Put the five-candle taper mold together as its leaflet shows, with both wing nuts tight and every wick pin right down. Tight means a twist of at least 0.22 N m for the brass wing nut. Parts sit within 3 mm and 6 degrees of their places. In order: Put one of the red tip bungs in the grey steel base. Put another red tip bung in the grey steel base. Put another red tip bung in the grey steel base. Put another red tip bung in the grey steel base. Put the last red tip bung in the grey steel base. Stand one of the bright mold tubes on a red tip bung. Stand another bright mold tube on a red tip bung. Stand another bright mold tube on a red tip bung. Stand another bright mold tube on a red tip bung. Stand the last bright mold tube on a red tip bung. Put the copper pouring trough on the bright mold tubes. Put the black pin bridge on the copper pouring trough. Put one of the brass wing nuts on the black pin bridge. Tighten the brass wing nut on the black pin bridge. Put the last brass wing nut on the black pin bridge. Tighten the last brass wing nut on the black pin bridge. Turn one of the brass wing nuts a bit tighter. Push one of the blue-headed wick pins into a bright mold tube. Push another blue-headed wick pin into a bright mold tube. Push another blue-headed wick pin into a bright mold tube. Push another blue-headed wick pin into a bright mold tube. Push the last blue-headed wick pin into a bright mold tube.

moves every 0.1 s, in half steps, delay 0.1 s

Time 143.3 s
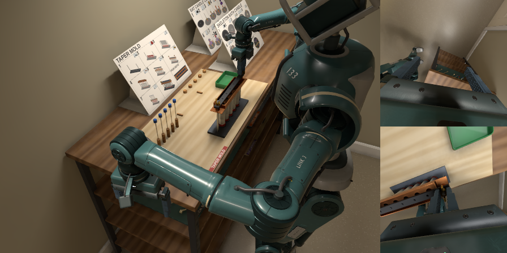C540 R545677549500600500561500579016e614625580 L463661361501600500405501530110e529617329

R500500500
hold
hold
hold
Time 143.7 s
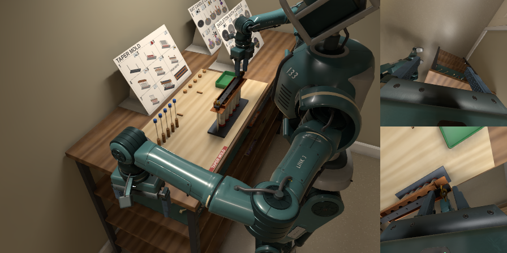C540 R545677549500600501569500572048e614625580 L463661361501600500405501530110e529617329

R500498500
R500490500
R500482500
R500486500498500500500
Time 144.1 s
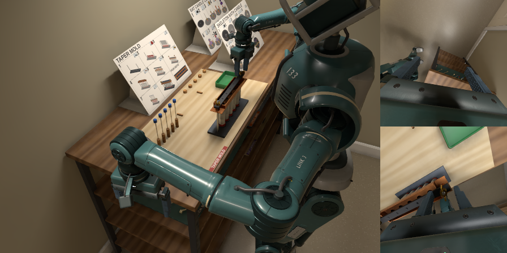C540 R545677549500600501569500573050e614625580 L463661361501600500405501530110e529617329

hold
hold
hold
R503500491
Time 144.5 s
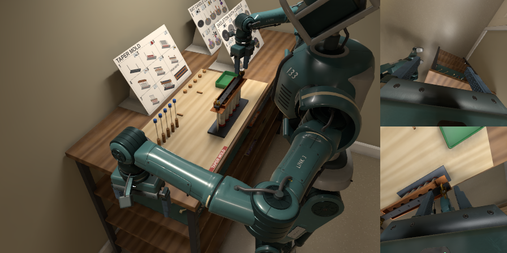C540 R545675549499600500569501573050e614625580 L463661361501600500405501530110e529617329

R505500481
R503500473
R498502468500498500500
R496502464500490500500
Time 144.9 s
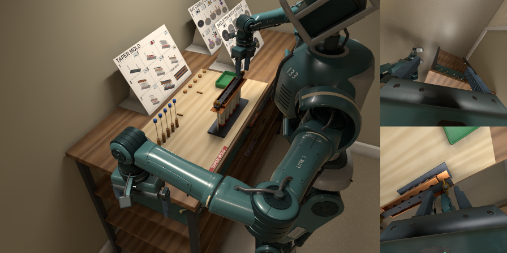C540 R546675545499600500569501573050e613624581 L463661361501600500405501530110e529617329

R494500467500482500500
R485500472500478500500
R474500480500478500500
R466500494500478500500
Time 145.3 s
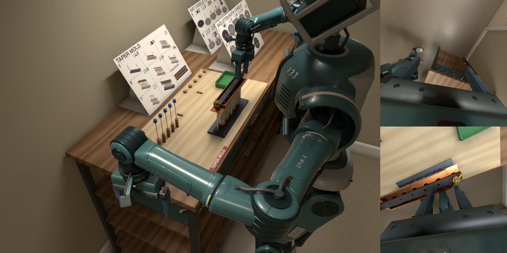C540 R543675538500600500557500582050e604623582 L463661361501600499405501530110e529617329

R465498506498478500500
R471498519498478500500
R479500528500476502500
R493502532500476502500
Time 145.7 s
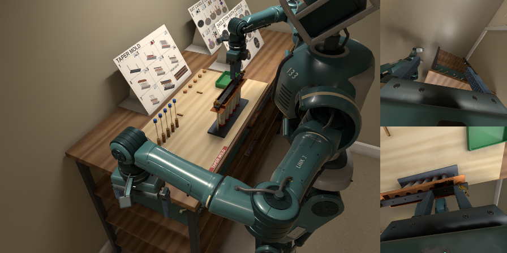C540 R537675540500600500544500590050e600622582 L463661361501600500405501530110e529617329

R508500531500478500500
R523500526500478500500
R536500518500478500500
R546502506502478500500
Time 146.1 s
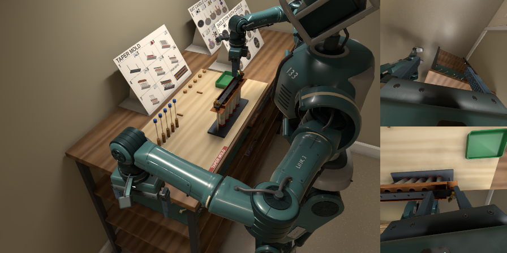C540 R540675546500600499528501596049e606623582 L463661361501600500405501530110e529617329

R548502494502478500500
R546502482500478500500
R536500473500478500500
R519500470500478500500
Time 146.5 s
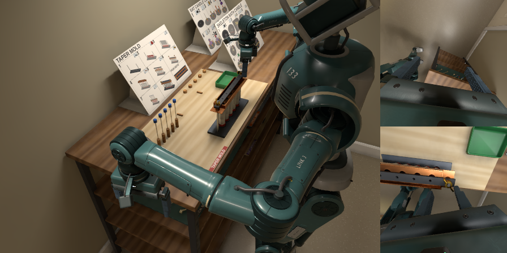C540 R549675544499600500512500599050e615625580 L463661361501600500405501530110e529617329

R503500469500478498500
R488500470500478498500
R475500474500478500500
R467500486498478500500
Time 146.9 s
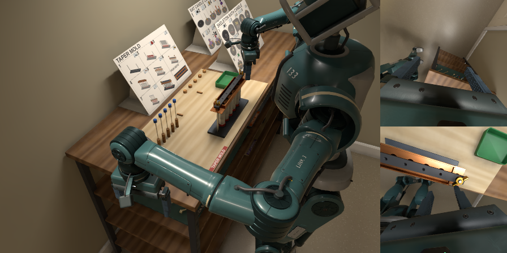C540 R549675538500600500495500600050e612624581 L463661361501600499405501530110e529617329

R463500498498478500500
R466500512500476500500
R476500523500476500500
R491500530500478500500
